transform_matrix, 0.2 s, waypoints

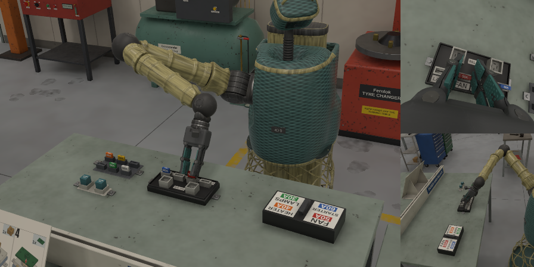R 692 -197 81, 59 -6 -81, -10 -99 0, 28. Base. Camera 2070 420 1049, -81 -34 -48, -35 93 -5
matrix: 0.803 -0.103 0.587 0.692 -0.084 -0.995 -0.059 -0.197 0.590 -0.002 -0.807 0.081; gripper: 0.028
base: 0.000 0.000 0.000

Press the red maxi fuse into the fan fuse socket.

matrix: 0.809 -0.099 0.579 0.694 -0.078 -0.995 -0.060 -0.201 0.582 0.003 -0.813 0.071; gripper: 0.000
